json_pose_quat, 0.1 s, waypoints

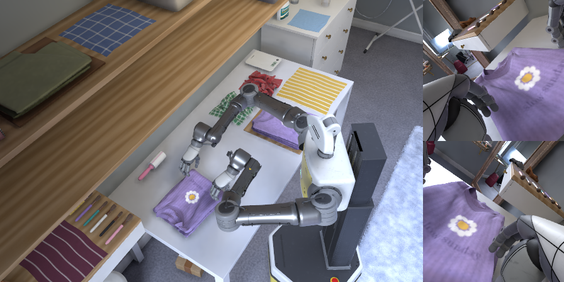R 696 -204 81, 6 6 -100, 65 76 8, 56, tips 13 15 134, 25 87 135, 6 87 136, -12 88 131. L 542 -57 84, 6 5 -100, -81 -59 -8, 55, tips 13 -15 134, 25 -86 136, 6 -87 135, -11 -87 131. Base. Camera 449 1015 1685, 7 -66 -75, -100 -2 -7
{"right": {"position": [0.696, -0.204, 0.081], "rotation": [0.016, 0.345, 0.938, 0.038], "gripper": 0.056, "thumb": [0.013, 0.015, 0.134], "index": [0.025, 0.087, 0.135], "middle": [0.006, 0.087, 0.136], "ring": [-0.012, 0.088, 0.131]}, "left": {"position": [0.542, -0.057, 0.084], "rotation": [0.036, -0.891, 0.453, -0.014], "gripper": 0.055, "thumb": [0.013, -0.015, 0.134], "index": [0.025, -0.086, 0.136], "middle": [0.006, -0.087, 0.135], "ring": [-0.011, -0.087, 0.131]}, "base": [0.000, 0.000, 0.000]}

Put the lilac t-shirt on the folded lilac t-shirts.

{"right": {"position": [0.695, -0.205, 0.080], "rotation": [0.019, 0.341, 0.939, 0.043], "thumb": [0.012, 0.015, 0.134], "index": [0.025, 0.086, 0.135], "middle": [0.006, 0.086, 0.136], "ring": [-0.012, 0.087, 0.131]}, "left": {"position": [0.545, -0.076, 0.081], "rotation": [0.042, -0.920, 0.390, -0.013], "thumb": [0.012, -0.015, 0.134], "index": [0.025, -0.087, 0.136]}, "base": [0.001, 0.000, -0.001]}
